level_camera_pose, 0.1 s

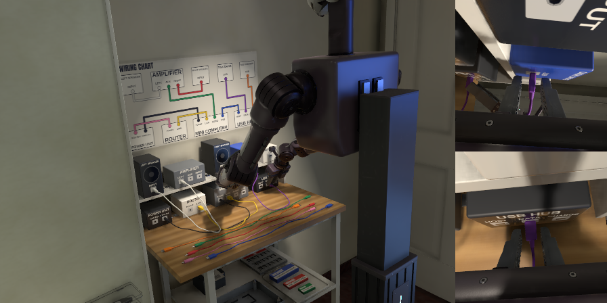R 164 666 1742, -31 83 47, 83 -1 56, 25. L 51 547 1671, 37 1 93, 0 -100 1, 25. Base. Camera 1565, -2 27 96, 100 7 0
R541667686469583547583499556025 L513637668537501593500400501025 B500500500

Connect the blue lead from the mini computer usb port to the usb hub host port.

R544664680471583547585500553025 L511636660533507594501400507025
